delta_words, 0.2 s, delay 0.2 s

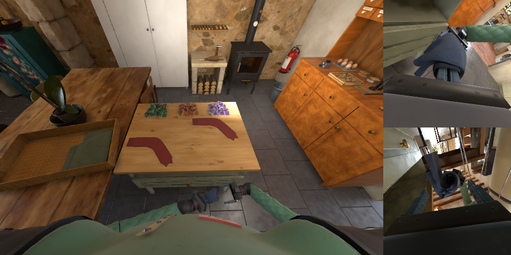R 225 1026 234, -97 -9 -21, 21 0 -98, 95. L 129 998 205, 86 37 35, 49 -42 -77, 4. Base. Head 0 50. Camera 1609, 0 77 64, 100 0 0

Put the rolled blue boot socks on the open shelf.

R left 16 down 3 near 12 tipnear 3 ccw 3 tipleft 11 open 13 L right 3 up 1 near 14 tipnear 5 cw 3 tipright 2 close 4 B500500500
